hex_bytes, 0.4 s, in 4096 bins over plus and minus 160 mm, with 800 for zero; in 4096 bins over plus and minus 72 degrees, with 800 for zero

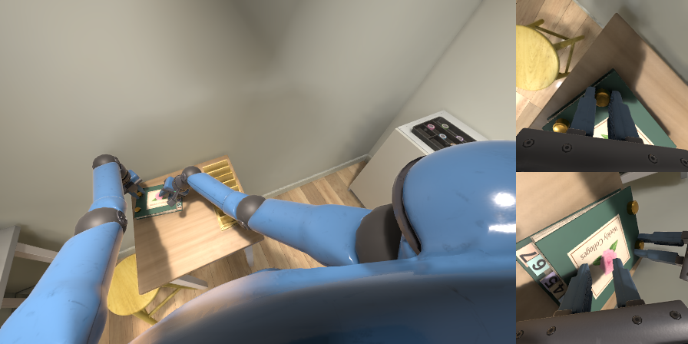R -412 771 395, -72 70 0, -70 -72 0, 30. L -543 780 406, 0 100 0, 60 0 80, 21. Base. Camera 1620, 0 83 56, 100 0 0

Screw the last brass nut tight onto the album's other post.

8018087FE800800800A9C8068007F78058037F88E9800800800
